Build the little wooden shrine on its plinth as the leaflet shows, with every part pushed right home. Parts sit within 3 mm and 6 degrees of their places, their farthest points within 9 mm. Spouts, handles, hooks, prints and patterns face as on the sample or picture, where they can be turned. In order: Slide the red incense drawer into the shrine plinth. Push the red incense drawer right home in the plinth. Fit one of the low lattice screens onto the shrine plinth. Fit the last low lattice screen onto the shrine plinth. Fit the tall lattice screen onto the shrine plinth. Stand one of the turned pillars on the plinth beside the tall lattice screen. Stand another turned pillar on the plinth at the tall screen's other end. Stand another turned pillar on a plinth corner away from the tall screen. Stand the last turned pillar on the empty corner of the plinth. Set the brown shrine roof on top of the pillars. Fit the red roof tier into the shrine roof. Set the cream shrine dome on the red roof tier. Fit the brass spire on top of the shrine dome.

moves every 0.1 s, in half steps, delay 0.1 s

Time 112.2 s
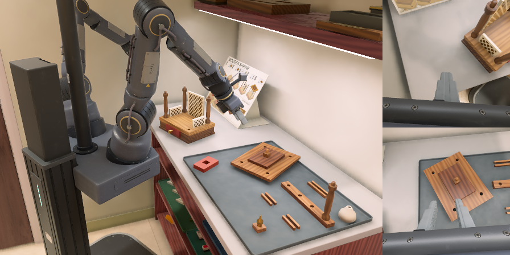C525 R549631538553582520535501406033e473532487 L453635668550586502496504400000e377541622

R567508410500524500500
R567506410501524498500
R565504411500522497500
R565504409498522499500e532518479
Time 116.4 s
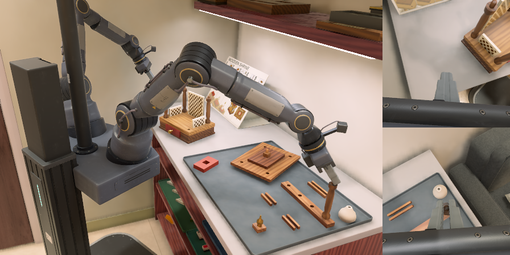C525 R604640456558581493489500401010e500557462 L453635668550586502496504400000e377541622

R497466500
R497478500
hold
hold
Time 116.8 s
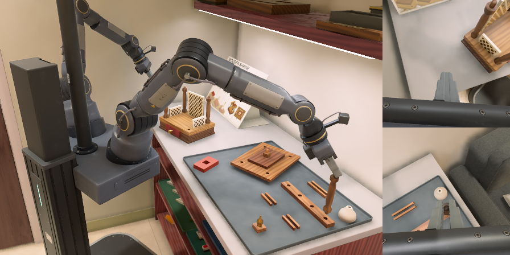C525 R604634456558581493488500401010e498555463 L453635668550586502496504400000e377541622

R497498500
hold
R496496502
R494490508
R487486520
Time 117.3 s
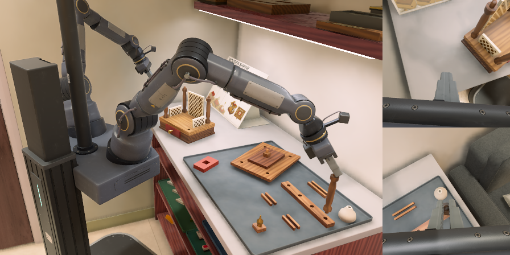C525 R604633456558582493489500401010e498555463 L453635668550586502496504400000e377541622

R472486544500500497500
R460488570
R449492587500500497500
R444496593500496497500
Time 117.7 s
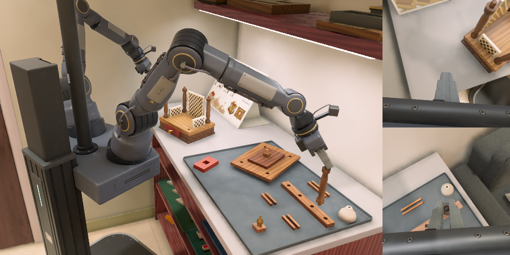C525 R599631466559581493489500401010e495548469 L453635668550586502496504400000e377541622

R440498595500494497500
R437500595501494498500
R435500594502492501500
R435498591502490501500
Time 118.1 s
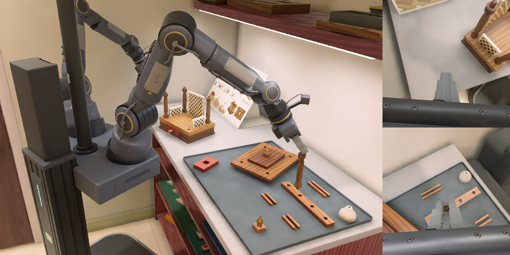C525 R587631487561579495492500400010e488539479 L453635668550586502496504400000e377541622

R433498590502488501500
R433498590500486503500
R430498590500484503500
R430496590500484503500
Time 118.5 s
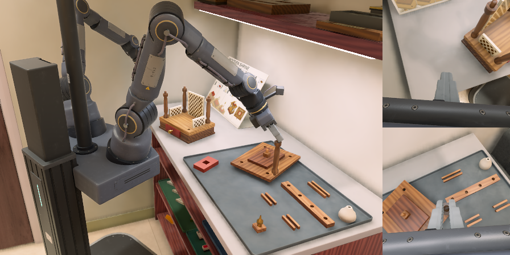C525 R572631507560580501501500400010e480534485 L453635668550586502496504400000e377541621

R429496589500482503500
R426496589500480503500
R427496588500480503500
R427494588500478503500
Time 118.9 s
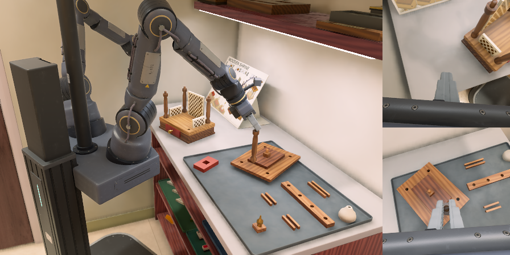C525 R557630527558581508514500401010e474532487 L453635668550586502496504400000e377541621

R426494589500476503500
R425494588500476503500
R423494587500474503500
R424492585500474503500
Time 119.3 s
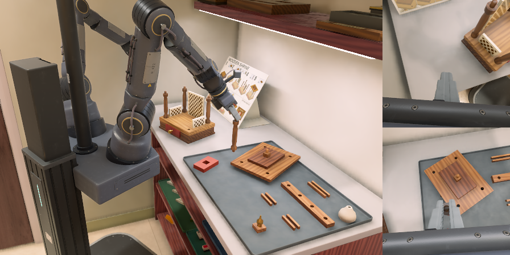C525 R541629546554582518531500405010e472532487 L453635668550586502496504400000e377541622

R421492586499474502500
R421492586499472502500
R423490587502470501500e561518510
R423490587502470501500e573524517
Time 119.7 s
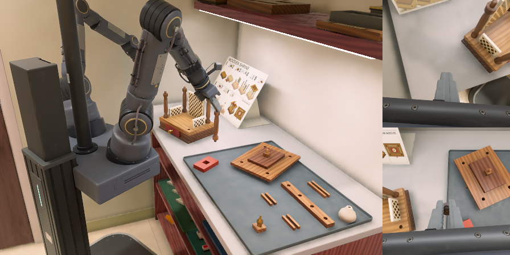C525 R524627565549583527549499413010e478533488 L453635668550586502496504400000e377541622

R424490583500470500500
R423492584501468498500
R430494578504470498500
R438500568504474498500
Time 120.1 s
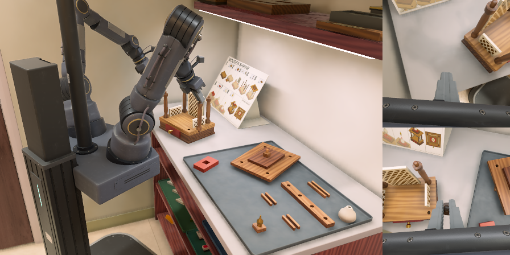C525 R507625584542583538568499427010e494539494 L453635668550586502496504400000e377541621

R455506546501480498500
R476510524500488500500
R489506507
hold
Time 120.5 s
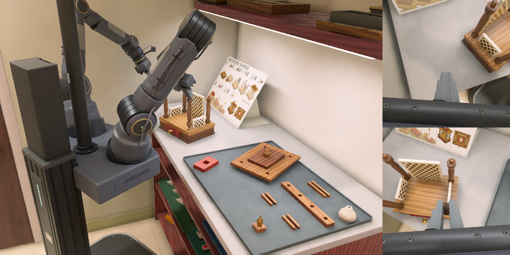C525 R497627595536582545578500438010e502543504 L453635668550586502496504400000e376541621

R500500497
hold
hold
R500504497
R500510497
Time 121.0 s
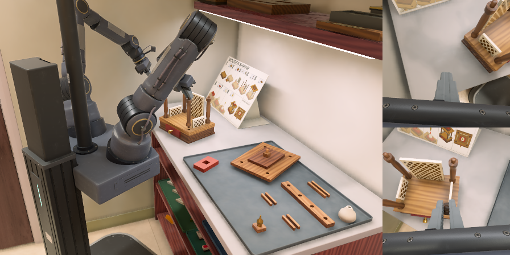C525 R497627595536582545578500438010e502543505 L453635668550586502496504400000e376541621

R498516499
R498518499
R500520497e517512511
R501524496
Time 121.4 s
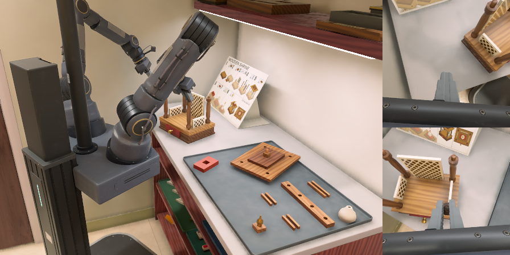C525 R497630595536582545579499438010e504544507 L453635668550586502496504400000e376541621

R502524497
R501526496498502503500
R501528496
hold
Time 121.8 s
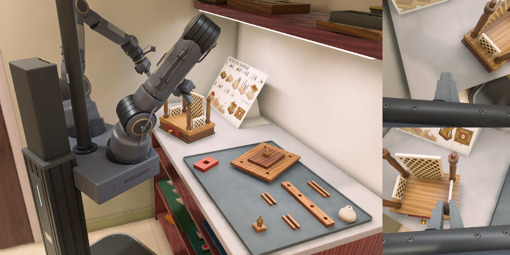C525 R497632595537581546578500438010e506545508 L452635668550586502496504400000e377541622

hold
R500514497498500503500
R500502497499500502516
R498498499
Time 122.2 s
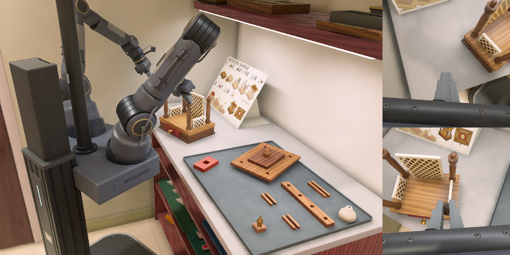C525 R497632595537581546578500438010e505545508 L453636668550586502496504400000e377541622

hold
R497498498
hold
hold
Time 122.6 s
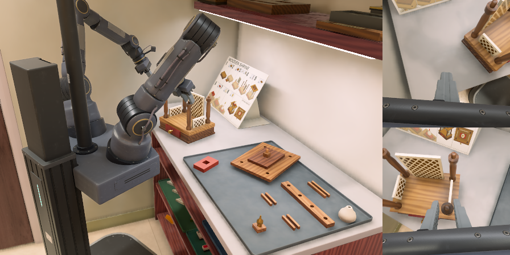C525 R497632595536581545578500438026e505545508 L453635668550586502496504400000e376541621

R500496497
R500484497
R500472497
R506468489500504500500
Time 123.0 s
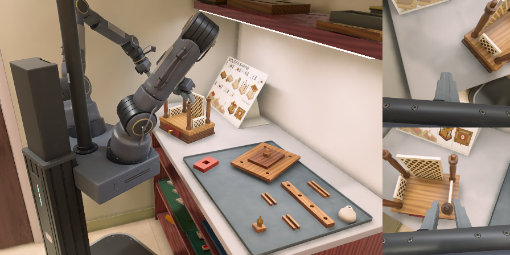C525 R497629595536581545578500438026e504544507 L453635668550586502496504400000e376541621

R515466481500510500519
R530468465499520502500
R546474449499530502500
R559482439500536500500
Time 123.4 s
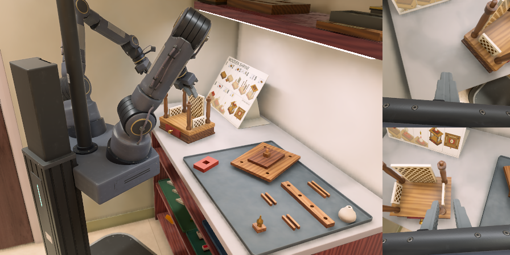C525 R502623590540582541571500430030e498540500 L453635668550586502496504400000e376541621

R566490433500538500500e459484462
R574500426499538502500e464488469
R580510423499538502500
R583522425500538500500
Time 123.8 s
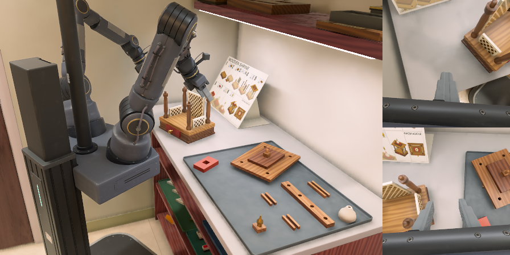C525 R518622575550582527548500412045e488536491 L453635668550586502496504400000e376541621

R585528429500538497500
R582534435498538499500
R580538438500540500500
R572538448500538500500
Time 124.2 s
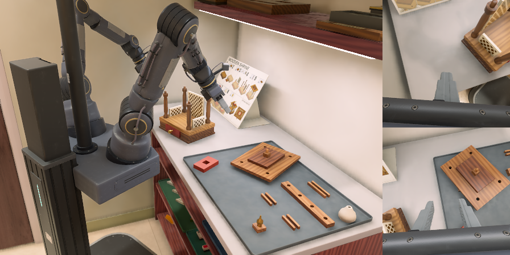C525 R534628562555582514524500403045e489537490 L453635668550586502496504400000e377541622

R567538454500538500500
R565538460500538500500e562538511
R561536465499538502500
R556536468500540503500
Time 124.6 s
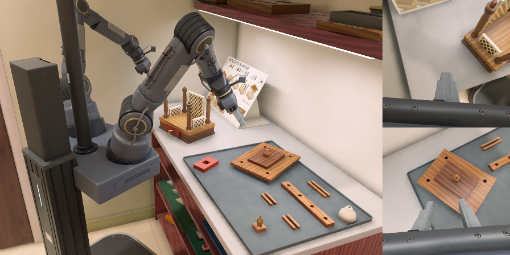C525 R551637551555583495492500400045e500543491 L453635668550586502496504400000e376541622

R552532473502538501500
R547530476500538500500
R545528479500538500500
R542528482500538503500
